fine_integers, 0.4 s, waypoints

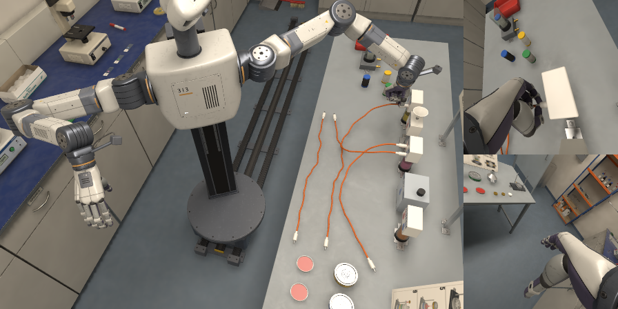R 418 -330 1116, 0 0 -100, 100 0 0, 96, tips 15 -12 123, 21 106 124, 4 106 125, -13 107 122, -28 104 102. L 112 796 896, 40 0 -92, 90 -17 40, 0, tips 12 -40 104, 19 -56 108, 6 -43 64, -10 -41 57, -21 -41 52. Base. Camera 973 7 1928, -62 5 -78, 20 97 -10
41842,-33003,111643,-22195,-22213,-53,9600,1495,-1203,12306,2111,10564,12424,395,10633,12532,-1255,10669,12163,-2815,10436,10223,11223,79551,89596,21750,18259,4559,0,1204,-4000,10439,1895,-5560,10799,637,-4332,6374,-1015,-4088,5720,-2148,-4079,5170,0,0,0

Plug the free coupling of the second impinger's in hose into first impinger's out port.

42123,-32681,111622,-22196,-22217,16,9600,1492,-1201,12307,2112,10562,12425,393,10631,12533,-1256,10666,12164,-2816,10434,10224,11285,79423,89495,21838,18045,4645,322,1738,-3082,10646,1774,-6212,10747,637,-4360,7306,-1020,-3989,6277,-2105,-3984,5678,2,2,-7
